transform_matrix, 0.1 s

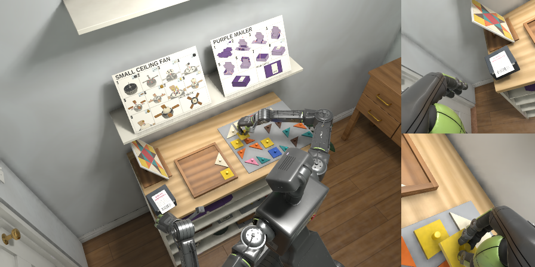R 516 -320 901, -1 0 -100, 98 19 -1, 6, tips 15 37 124, 24 57 126, 6 59 126, -10 42 59, -22 41 53. L 309 398 1124, -1 -1 -100, -100 0 1, 96, tips 15 12 123, 21 -106 124, 4 -106 125, -13 -107 122, -28 -104 102. Base. Camera -173 638 2400, 46 -41 -79, -72 -70 -5
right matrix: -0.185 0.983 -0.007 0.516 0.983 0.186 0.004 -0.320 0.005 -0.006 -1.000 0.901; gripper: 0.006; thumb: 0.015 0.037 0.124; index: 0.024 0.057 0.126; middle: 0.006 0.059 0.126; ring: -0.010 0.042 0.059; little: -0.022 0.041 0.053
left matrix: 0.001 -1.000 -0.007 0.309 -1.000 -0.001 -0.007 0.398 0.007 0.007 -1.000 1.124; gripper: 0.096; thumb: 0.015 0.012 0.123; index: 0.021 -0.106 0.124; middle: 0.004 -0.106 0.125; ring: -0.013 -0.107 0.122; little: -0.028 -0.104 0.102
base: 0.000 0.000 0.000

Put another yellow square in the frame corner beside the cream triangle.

right matrix: -0.194 0.981 -0.008 0.539 0.981 0.194 0.004 -0.265 0.005 -0.007 -1.000 0.902; gripper: 0.000; thumb: 0.016 0.043 0.122; index: 0.023 0.054 0.124; middle: 0.006 0.055 0.124; ring: -0.011 0.042 0.058; little: -0.021 0.041 0.053
left matrix: 0.001 -1.000 -0.007 0.310 -1.000 -0.001 -0.008 0.398 0.008 0.007 -1.000 1.124
